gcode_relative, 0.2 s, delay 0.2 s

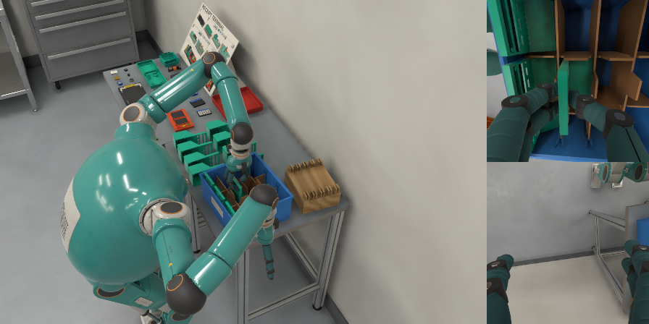R 299 -381 1042, -1 0 -100, 0 100 0, 126, tips 0 -75 146, 12 74 147, -12 74 147. L 359 -4 923, -8 0 -100, 99 12 -8, 0, tips 0 6 145, 12 -7 146, -12 -6 146. Base. Camera -26 -1134 2201, 24 67 -70, 94 -34 0

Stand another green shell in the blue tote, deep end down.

T2 G91 G1 X0.1 Y-0.1 Z-4.6
